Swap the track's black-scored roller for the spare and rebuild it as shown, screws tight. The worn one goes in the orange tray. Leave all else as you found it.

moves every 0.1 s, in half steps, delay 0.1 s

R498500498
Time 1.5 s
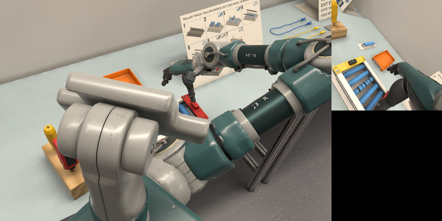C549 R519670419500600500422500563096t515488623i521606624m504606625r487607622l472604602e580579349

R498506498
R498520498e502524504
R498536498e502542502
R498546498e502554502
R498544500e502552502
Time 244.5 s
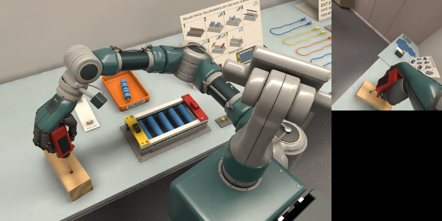C549 R442659358502600498421500438037t515524624i522575626m504577625r487569621l473574610e526635415

R500498496502508500500
R502496496500506500500
R502498496500506502500
R502498498500506502500
R502498496500506500500
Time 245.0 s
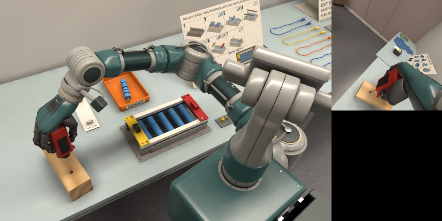C549 R442659358501600498418500443037t515524624i522575626m504577625r487569621l473574610e527634416

R500498496500506500500
R500504496502506502500
R500518496502504502500
R502532496
R500552498
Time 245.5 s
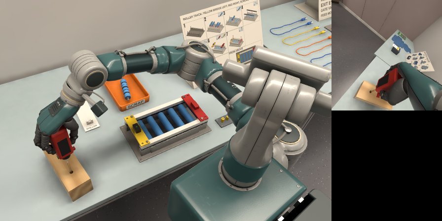C549 R442663358500600499415499447037t515524624i522575626m504577625r487569621l473574610e528636416

R500564498
R500564496
R500550496e506524502
R500526498
hold
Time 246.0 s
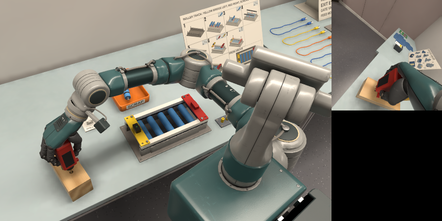C549 R442676358500600499416499446037t515524624i522575626m504577625r487569621l473574610e529643417

R500498498
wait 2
R500500496t499514497i499493499m500494499r501499500
Rt501500500i500499500m500499500r500499500
Rt500499500i500501500m500501500r500501500l500501500
Rt500499500i500502500m500502500r500502500l500502500
Rt500499500i500502500m500502500r500503500l500503500
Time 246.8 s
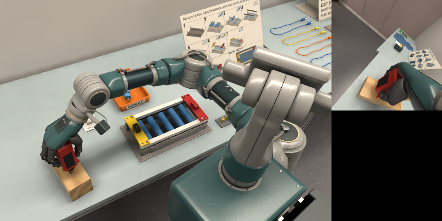C549 R442676358500600499416499446041t515521624i522576626m504579626r486570621l473574610e529643417

Rt500498500i500503500m500503500r500504500l500504500
Rt500490500i500508500m500507500r501512500l500509500
Rt500488500i500509500m500508500r501514500l501507500
Rt500491500i500505500m500504500r501509500l500505500
Ri499500500m500500499l500504500
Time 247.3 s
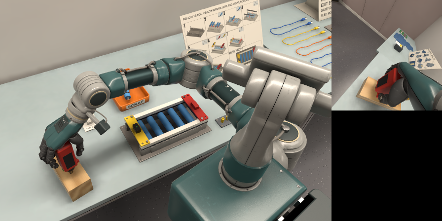C549 R442676358500600499416499446060t515511625i522585626m504587626r487584621l473584610e529643417

Rm500497500
Rm500498500
R500488498t500494500i500506500m500505500r500507500l500506498
R500464498t500488500i500512500m500511500r500512500l500510497
R500440498t500484500i500516500m500516500r500513500l500512495
